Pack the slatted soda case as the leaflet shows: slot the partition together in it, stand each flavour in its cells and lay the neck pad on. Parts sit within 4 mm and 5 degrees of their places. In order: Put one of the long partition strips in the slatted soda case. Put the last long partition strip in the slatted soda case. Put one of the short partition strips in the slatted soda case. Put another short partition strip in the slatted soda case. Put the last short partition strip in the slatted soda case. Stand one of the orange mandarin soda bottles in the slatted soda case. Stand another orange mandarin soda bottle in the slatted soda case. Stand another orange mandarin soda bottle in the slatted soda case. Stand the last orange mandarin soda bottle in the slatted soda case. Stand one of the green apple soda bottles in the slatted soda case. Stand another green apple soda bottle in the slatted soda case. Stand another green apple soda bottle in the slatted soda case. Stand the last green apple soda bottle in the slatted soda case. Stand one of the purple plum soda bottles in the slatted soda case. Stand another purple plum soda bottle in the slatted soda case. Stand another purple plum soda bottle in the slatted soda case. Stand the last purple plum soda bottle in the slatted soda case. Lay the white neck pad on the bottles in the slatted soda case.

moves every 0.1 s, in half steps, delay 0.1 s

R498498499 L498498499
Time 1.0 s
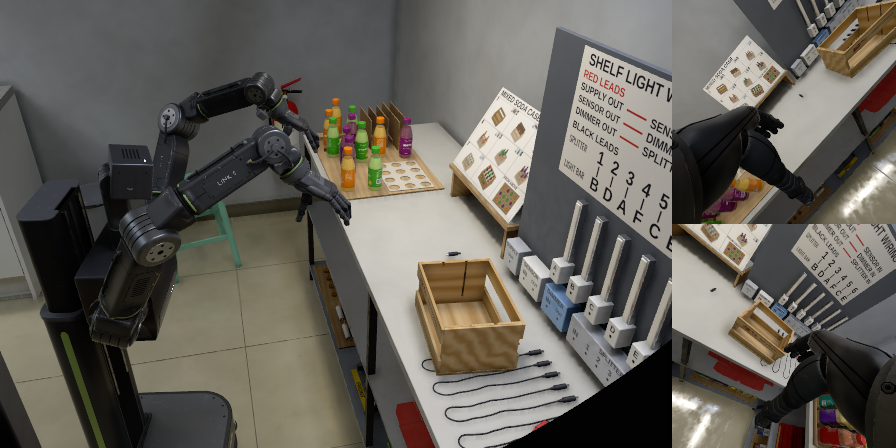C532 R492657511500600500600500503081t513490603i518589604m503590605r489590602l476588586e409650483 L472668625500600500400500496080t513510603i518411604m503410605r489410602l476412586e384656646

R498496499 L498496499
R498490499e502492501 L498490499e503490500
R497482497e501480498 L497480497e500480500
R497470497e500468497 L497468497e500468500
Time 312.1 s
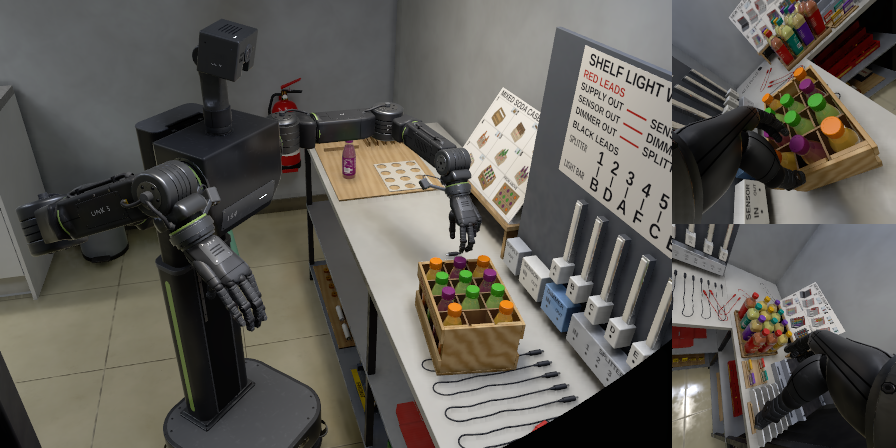C532 R462639418500600500583500445081t513490603i518589604m503590605r489590602l476588586e380626457 L576699552500600500471500596050t513492604i520429605m505429606r492466556l482467550e534653640

B488515527
B482520538
B477525549
B473530558
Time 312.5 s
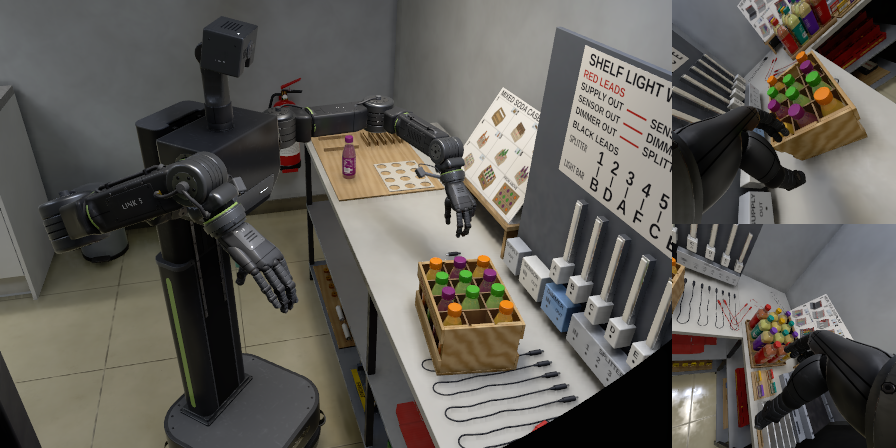C532 R477639434500600500589500454081t513490603i518589604m503590605r489590602l476588586e391626464 L576700579500600500461500592050t513492604i520429605m505429606r492466556l482467550e525653663

B469534566
B465537572
B463539577
B462540580
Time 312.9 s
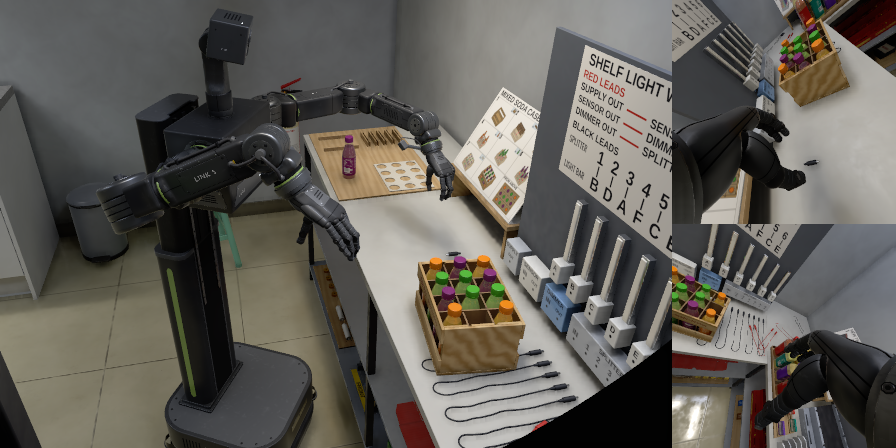C532 R502639469500600500596500473081t513490603i518589604m503590605r489590602l476588586e411627481 L569699632500600500443500582050t513492604i520429605m505429606r492466556l482467550e502653703

B461541582
B460541582
B461540580
B464538576
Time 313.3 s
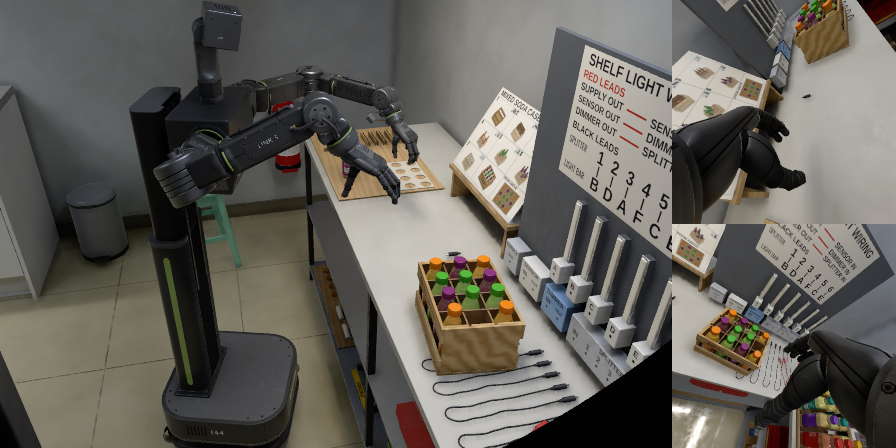C532 R520639515500600500600500496081t513490603i518589604m503590605r489590602l476588586e429626505 L547700689500600500425500567050t513492604i520429605m505429606r492466556l482467550e465653742

B467536571
B470533564
B474528555
B478523546
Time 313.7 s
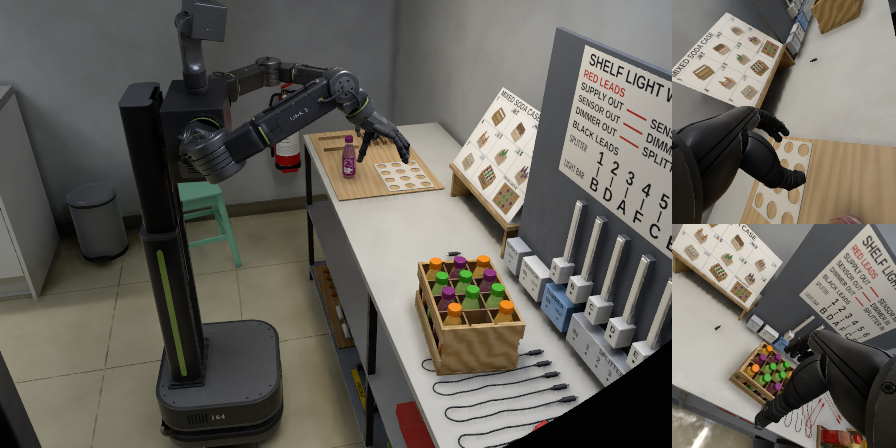C532 R526638554500600500599500515081t513490603i518589604m503590605r489590602l476588586e439626527 L520700730500600500414500551050t513492604i520429605m505429606r492466556l482467550e430653766

B483519536
L499498494 B489513524
B495507512
hold
